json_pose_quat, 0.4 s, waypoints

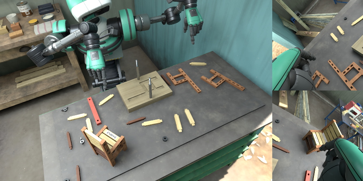R 551 23 266, 0 0 -100, 100 0 0, 72, tips 15 -12 123, 15 105 124, 6 44 74, -10 40 67, -21 39 60. L 372 494 281, 0 0 -100, -100 0 0, 72, tips 15 12 123, 15 -106 124, 6 -43 74, -10 -40 66, -21 -39 60. Base. Camera 1192 107 843, -67 6 -74, 18 98 -9
{"right": {"position": [0.551, 0.023, 0.266], "rotation": [0.000, 0.707, 0.707, 0.000], "gripper": 0.072, "thumb": [0.015, -0.012, 0.123], "index": [0.015, 0.105, 0.124], "middle": [0.006, 0.044, 0.074], "ring": [-0.010, 0.040, 0.067], "little": [-0.021, 0.039, 0.060]}, "left": {"position": [0.372, 0.494, 0.281], "rotation": [0.000, 0.707, -0.707, 0.000], "gripper": 0.072, "thumb": [0.015, 0.012, 0.123], "index": [0.015, -0.106, 0.124], "middle": [0.006, -0.043, 0.074], "ring": [-0.010, -0.040, 0.066], "little": [-0.021, -0.039, 0.060]}, "base": [0.000, 0.000, 0.000]}

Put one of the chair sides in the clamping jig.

{"right": {"position": [0.552, 0.023, 0.266], "index": [0.016, 0.106, 0.124], "ring": [-0.010, 0.041, 0.067]}, "left": {"position": [0.373, 0.494, 0.281], "rotation": [0.001, 0.707, -0.707, 0.000], "index": [0.016, -0.106, 0.124]}, "base": [0.061, -0.056, 0.181]}
